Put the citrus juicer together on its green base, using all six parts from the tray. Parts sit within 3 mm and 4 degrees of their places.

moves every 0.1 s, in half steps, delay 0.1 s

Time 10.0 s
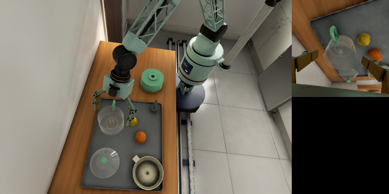C558 R477704341482590461591500459176e561553436

R497520491
R497516492
R499510496
hold
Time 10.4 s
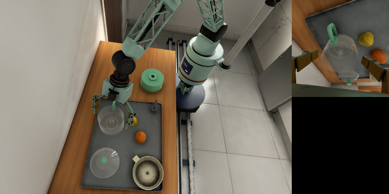C558 R476708338482590461591500459176e559557433

hold
R500498500500500500460
R500500500500500500460
R500500500500500500460
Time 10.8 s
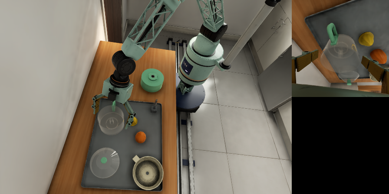C558 R476708338482590460591500459175e559557433

R500500500500500500462
hold
hold
R501500502500500500493
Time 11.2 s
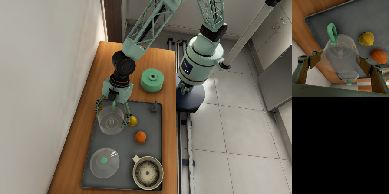C558 R476708338482590460591500459137e559557433

hold
R500500500500500500493
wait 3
R500486500
R501468502
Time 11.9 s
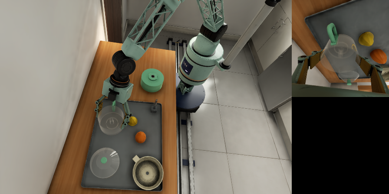C558 R476708338482590460591500459136e559557433

R508442510500500500504
R515426520
R530422539
R544430557
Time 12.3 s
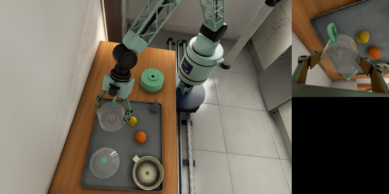C558 R478698340482590460591500459136e563551438

R555442570
R560452579
R564464584503500497500
R566472586
